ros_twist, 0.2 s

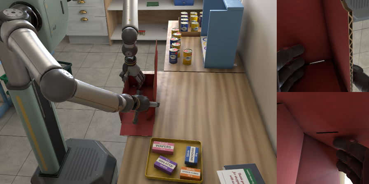R 537 -77 837, 38 73 -56, -92 35 -17, 49, tips 0 -37 145, 23 25 143, 0 30 147, -23 30 147. L 423 98 834, -4 21 -98, -96 25 9, 64, tips 0 42 145, 23 -40 147, 0 -39 146, -23 -41 146. Base. Camera 647 -1095 1642, -13 80 -58, 99 12 -5

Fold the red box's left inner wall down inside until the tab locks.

right_twist: {linear: {x: 0.000, y: 0.000, z: 0.000}, angular: {x: 0.00, y: 0.00, z: 0.00}}
right_gripper: {position: 0.047}
right_thumb: {thumb_x: 0.000, thumb_y: 0.000, thumb_z: 0.000}
right_index: {index_x: 0.000, index_y: 0.000, index_z: 0.000}
right_middle: {middle_x: 0.000, middle_y: 0.000, middle_z: 0.000}
right_ring: {ring_x: 0.000, ring_y: 0.000, ring_z: 0.000}
left_twist: {linear: {x: -0.001, y: 0.001, z: -0.017}, angular: {x: 0.00, y: 0.00, z: 0.00}}
left_gripper: {position: 0.063}
left_thumb: {thumb_x: 0.000, thumb_y: 0.000, thumb_z: 0.000}
left_index: {index_x: 0.000, index_y: 0.000, index_z: 0.000}
left_middle: {middle_x: 0.000, middle_y: 0.000, middle_z: 0.000}
left_ring: {ring_x: 0.000, ring_y: 0.000, ring_z: 0.000}
cmd_vel: {linear: {x: 0.000, y: 0.000}, angular: {z: 0.00}}
